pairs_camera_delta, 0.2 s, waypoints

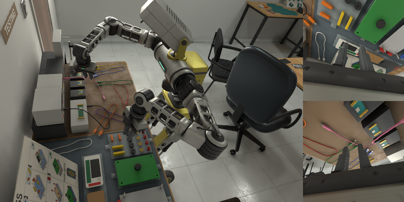R -364 -142 1168, -9 47 88, -97 -25 4, 22. L -103 147 871, -37 76 54, 53 65 -55, 26. Base. Camera 902, 15 -71 -69

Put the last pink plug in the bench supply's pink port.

R: position x=+28 y=+14 z=+6 rotation rx=-5.0 ry=+22.9 rz=+22.2 | L: position x=+1 y=+0 z=+0 rotation rx=+0.3 ry=+0.8 rz=-0.3 | base forward=+0 left=+0 turn_left=+0.0
